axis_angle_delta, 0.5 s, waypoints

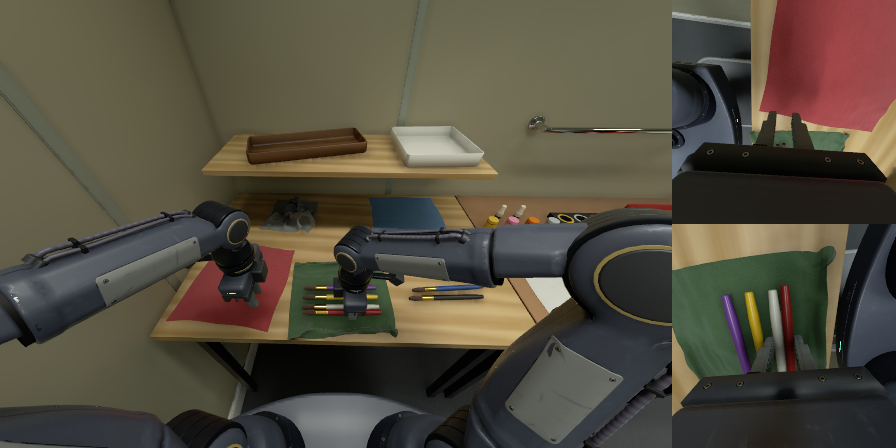R 330 -39 16, 0 0 -100, -100 0 0, 28. L 327 188 80, 0 0 -100, 100 0 0, 21. Base. Head 0 42. Camera 55 0 550, 74 0 -67, 0 -100 0

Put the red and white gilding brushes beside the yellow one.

right position: -0.1 0.1 0.1; gripper: 4.3
base: 0.0 0.0 0.0
head: 0.0 0.1
